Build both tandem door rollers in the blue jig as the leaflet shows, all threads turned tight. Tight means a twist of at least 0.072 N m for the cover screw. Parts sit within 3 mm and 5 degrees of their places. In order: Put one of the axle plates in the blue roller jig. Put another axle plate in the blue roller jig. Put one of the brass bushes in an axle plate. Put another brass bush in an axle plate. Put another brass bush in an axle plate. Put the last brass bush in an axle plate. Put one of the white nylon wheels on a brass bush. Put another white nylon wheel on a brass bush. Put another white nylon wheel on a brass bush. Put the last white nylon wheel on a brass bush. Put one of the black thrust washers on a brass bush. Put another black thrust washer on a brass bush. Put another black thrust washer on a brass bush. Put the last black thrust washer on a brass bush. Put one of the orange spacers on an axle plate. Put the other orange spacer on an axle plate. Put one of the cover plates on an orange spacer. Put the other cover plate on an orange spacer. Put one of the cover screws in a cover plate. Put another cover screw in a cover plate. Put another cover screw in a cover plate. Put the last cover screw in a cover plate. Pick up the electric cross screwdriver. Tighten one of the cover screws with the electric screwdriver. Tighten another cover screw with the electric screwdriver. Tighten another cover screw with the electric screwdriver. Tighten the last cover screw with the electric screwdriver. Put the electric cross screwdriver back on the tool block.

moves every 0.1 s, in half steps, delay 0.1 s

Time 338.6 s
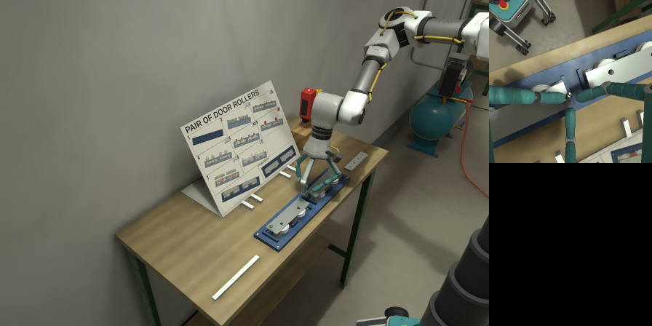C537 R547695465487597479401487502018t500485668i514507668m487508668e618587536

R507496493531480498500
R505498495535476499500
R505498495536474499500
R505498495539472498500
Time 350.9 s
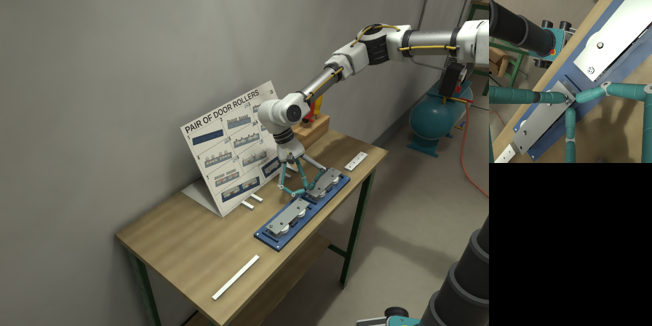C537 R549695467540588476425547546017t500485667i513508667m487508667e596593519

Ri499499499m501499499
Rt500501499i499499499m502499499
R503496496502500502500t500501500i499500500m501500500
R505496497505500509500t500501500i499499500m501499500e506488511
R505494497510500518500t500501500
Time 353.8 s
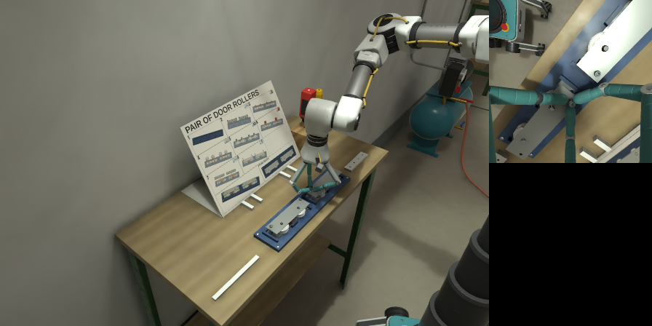C537 R549695467500600500415500552011t500489667i510506668m490506668e607589529

hold
hold
R503496496
R505496497e502494502
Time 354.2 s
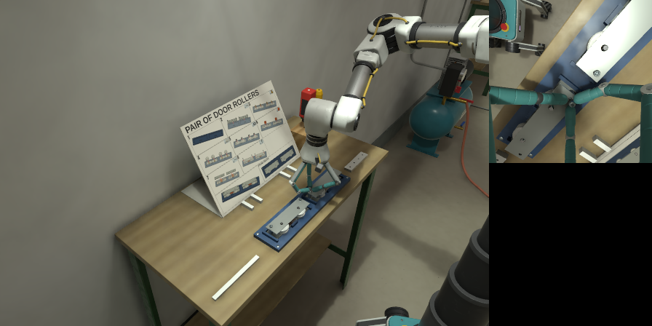C537 R548695467500600500415500552011t500489667i510506668m490506668e607589529

R505496495e502494502
R507496495e502494502
R507498495
R507498495
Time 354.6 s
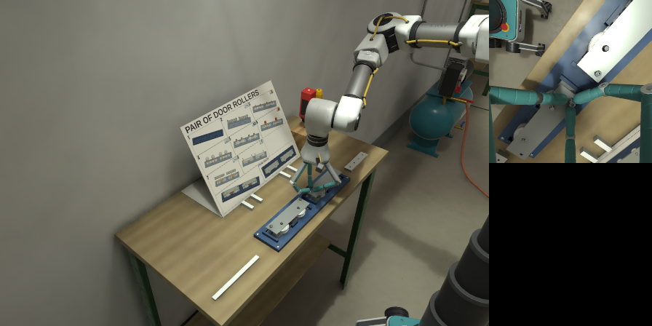C537 R549695467500600500415500552011t500489667i510506668m490506668e607589529

hold
hold
R500498498
hold
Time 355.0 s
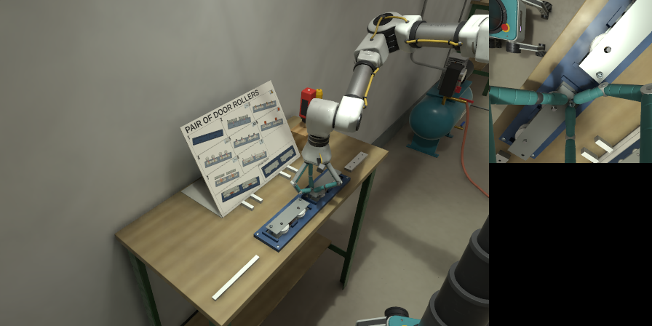C537 R550695467500600500415500552011t500489667i510506668m490506668e607588529

R498498500
R498498500
R498496500
R498496500
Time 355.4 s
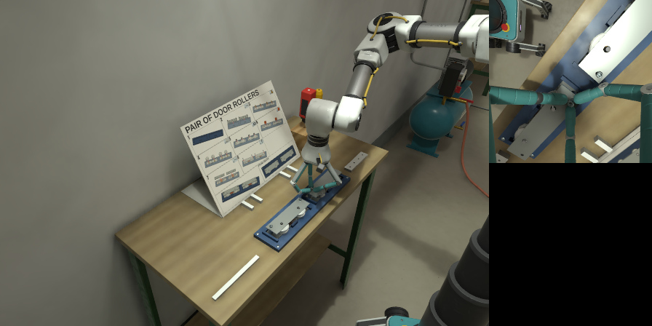C537 R549695467500600500415500552011t500489667i510506668m490506668e607588529

R498496500
R498498500
hold
R498498498
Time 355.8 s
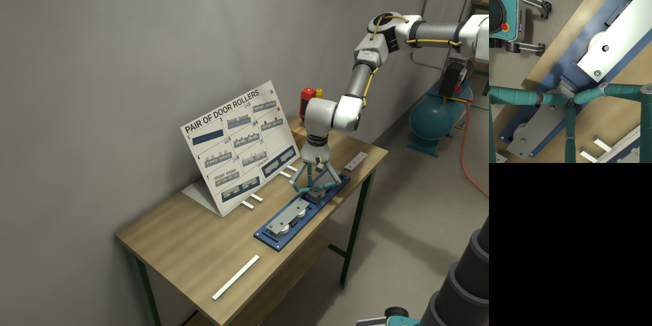C537 R549695467500600500415500552011t500489667i510506668m490506668e607588529

R498498498
hold
hold
hold
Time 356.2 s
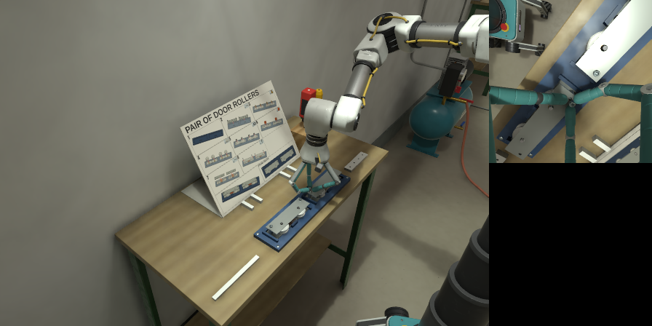C537 R548695467500600500415500552011t500489667i510506668m490506668e607588529

R502498498
hold
hold
R505498497
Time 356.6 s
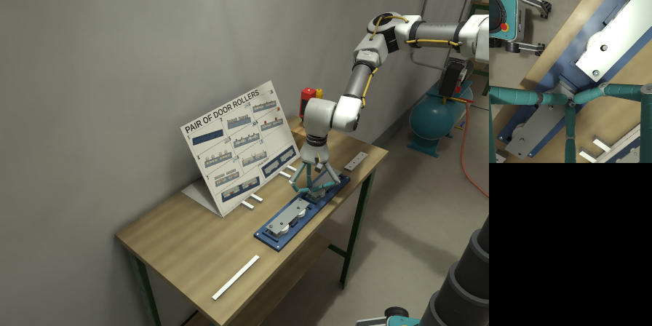C537 R548695467500600500415500552011t500489667i510506668m490506668e607588529

R505496497
R507496495
R507496495
R507498495
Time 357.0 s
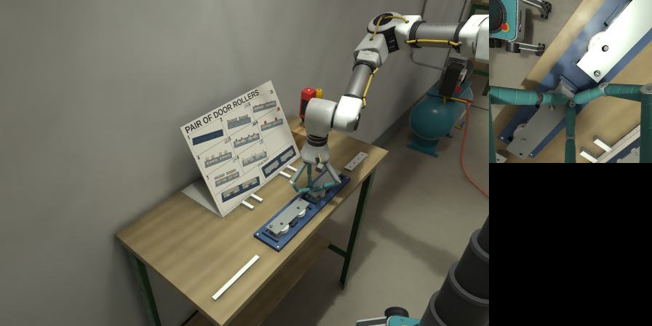C537 R549695467500600500415500552011t500489667i510506668m490506668e607588529

R507498495
R507500495
R507500495
hold
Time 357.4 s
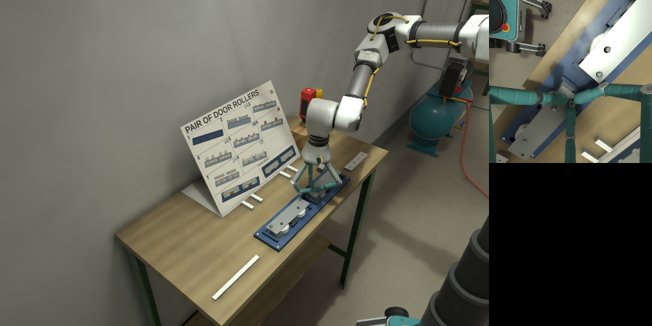C537 R550695467500600500415500552011t500489667i510506668m490506668e607589529

R505498497
hold
hold
R502498498
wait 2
R507482507500494500500t500497501i502502500m497502500
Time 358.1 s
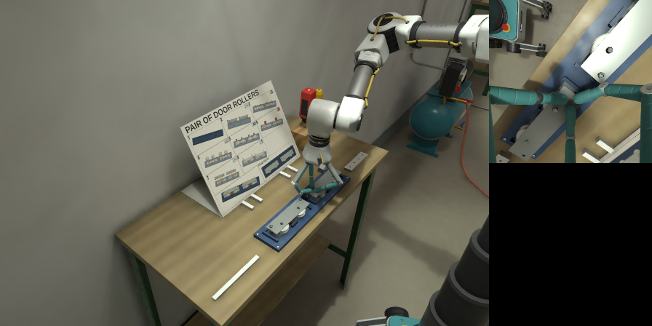C537 R550695467500600500415500552011t500489667i510506668m490506668e607589529

R515468520500484500500
R531466553500462500500t500497500i502501500
R548474584500440500500
R563484608500422500500e600466561
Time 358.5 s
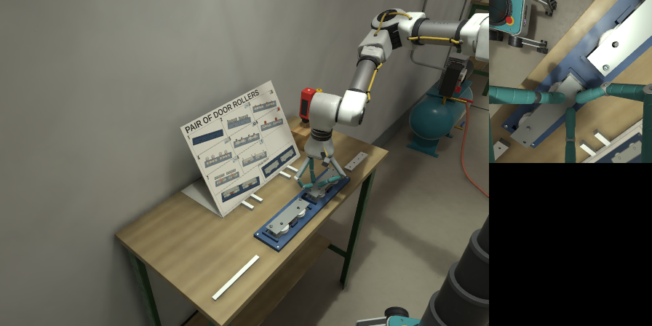C537 R553692471500600500409500542017t500485668i513507668m487508668e610587532

R570488619500412500500e610460560
R573490624500410500500
R573492624500408500500
R573492626500408500500
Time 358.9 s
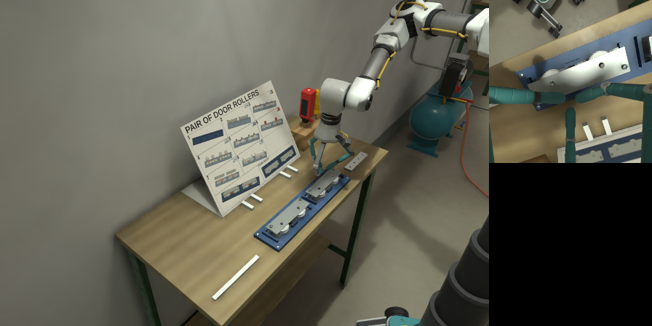C537 R563690490500600500400500498017t500485667i513507668m487508668e626581541

R573492626502408500500
R573492626502408498500
R573492626502408498500
R573490626502406498500
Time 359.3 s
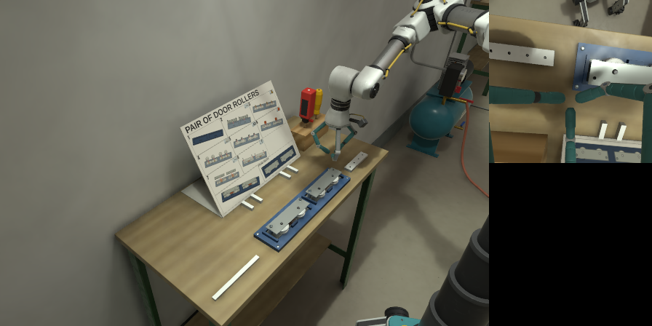C537 R574689510500600500413500451017t500485667i513507668m487508668e646578547

R572490628502406500500
R572490628502408500500
R572490630500408500500
R568492631500412500500
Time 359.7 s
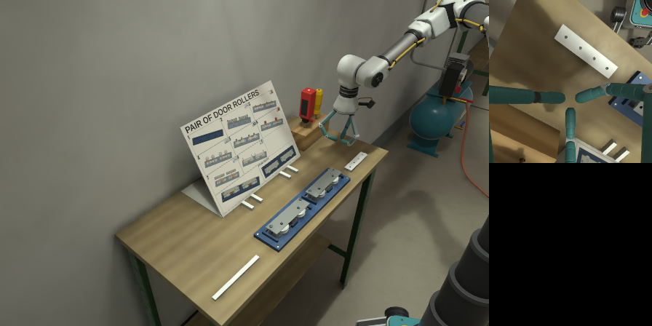C537 R585688530500600500446500416017t500485667i513507668m487508668e664576549

R565492635500416498500
R559494638502424500500
R552494641502430500500
R548496642502436500500
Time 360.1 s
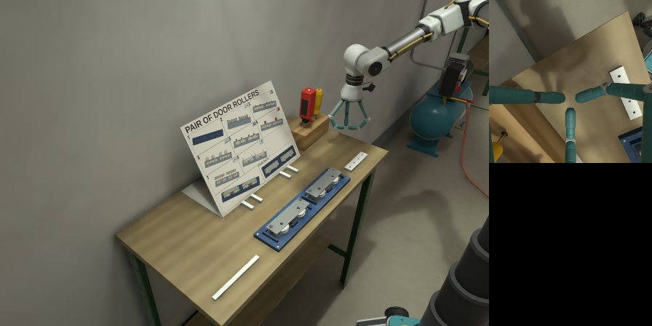C537 R595688551500600499487499401017t500485667i513507668m487508668e677575548

R540496643502442500500
R525496645502448500500
R505496644502454500500
R466498635502464500500
